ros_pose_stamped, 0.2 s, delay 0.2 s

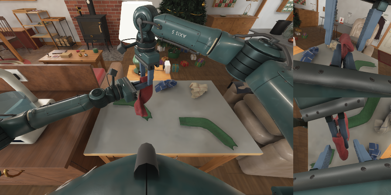R 498 1 1052, 0 0 -100, 88 47 0, 55. L 499 -2 1026, 48 -88 0, -88 -48 0, 7. Base. Head 0 45. Camera 111 0 1321, 71 0 -71, 0 -100 0
right_pose: {position: {x: 0.4976, y: 0.0008, z: 1.0523}, orientation: {x: -0.513, y: -0.859, z: 0.002, w: 0.001}}
right_gripper: {position: 0.0549}
left_pose: {position: {x: 0.4992, y: -0.0020, z: 1.0263}, orientation: {x: 0.609, y: -0.363, z: 0.606, w: 0.361}}
left_gripper: {position: 0.0066}
base: {forward: 0.0000, left: 0.0000, turn_left: 0.000}
head: {pan: -0.001, tilt: 0.786}

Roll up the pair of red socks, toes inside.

right_pose: {position: {x: 0.4987, y: -0.0013, z: 1.0623}, orientation: {x: -0.512, y: -0.859, z: 0.002, w: 0.001}}
left_pose: {position: {x: 0.4991, y: -0.0021, z: 1.0265}, orientation: {x: 0.608, y: -0.363, z: 0.606, w: 0.362}}
left_gripper: {position: 0.0040}
